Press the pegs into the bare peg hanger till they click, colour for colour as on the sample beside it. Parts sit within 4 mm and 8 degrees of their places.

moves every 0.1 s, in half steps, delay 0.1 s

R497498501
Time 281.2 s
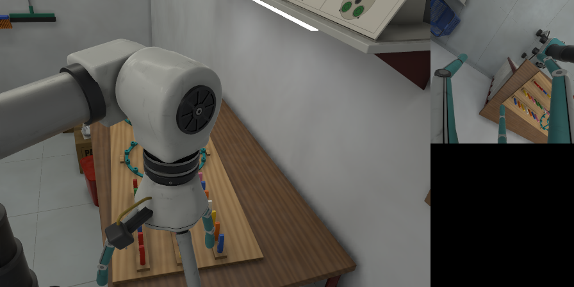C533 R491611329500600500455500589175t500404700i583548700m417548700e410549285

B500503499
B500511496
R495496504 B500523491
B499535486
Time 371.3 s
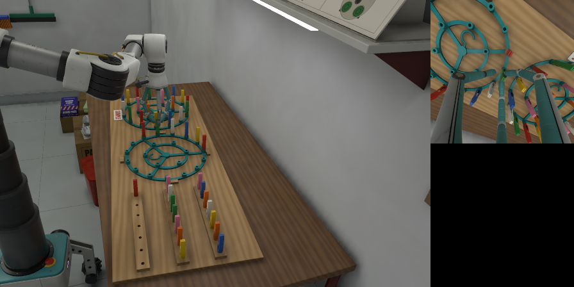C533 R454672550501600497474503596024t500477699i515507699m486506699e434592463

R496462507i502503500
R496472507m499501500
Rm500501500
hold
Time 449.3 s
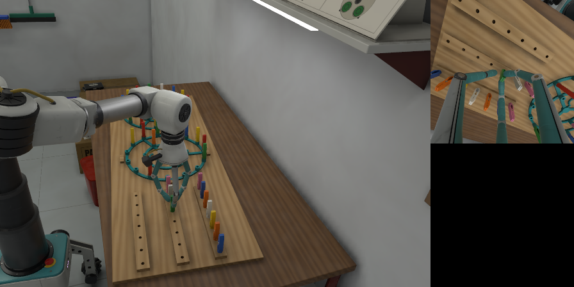C533 R480675444500600500476500597016t500479700i510503699m489504699e413580383

hold
hold
R497478501
R497456501
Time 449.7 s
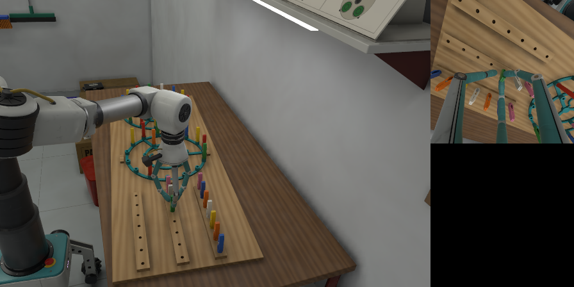C533 R480675444500600500476500597016t500479700i510504699m490504699e413580383

R498424503
R493402508499498502500
R481392524e501460494
R466396543
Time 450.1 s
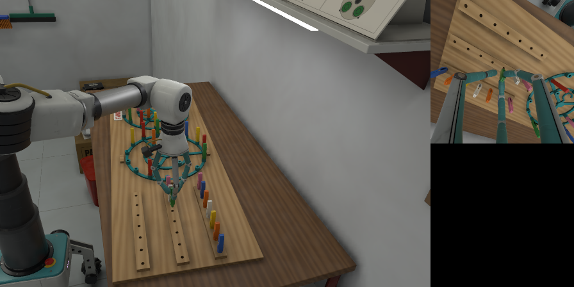C533 R480666444500600500476500597016t500479700i510504699m490504699e413577382

R445422565
R430448584
R420474597
R419486603500500500500
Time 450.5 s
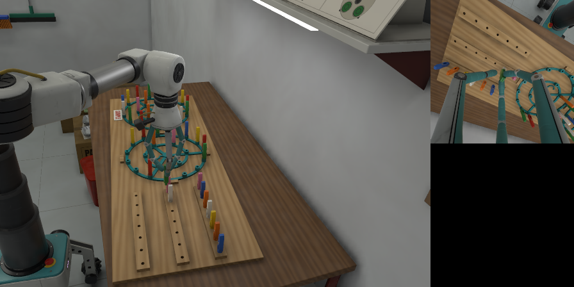C533 R473652452500600500475500597016t500479700i510504699m490504699e414573382

R416494604
R415498606e529508538
R415498606e532508544
R417498602e533506547
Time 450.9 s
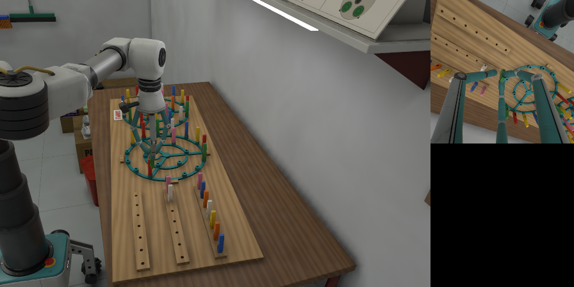C533 R460651469500600500475500597016t500479700i510504699m490504699e419574388

R426498591
R438498575
R451500557
R464500542
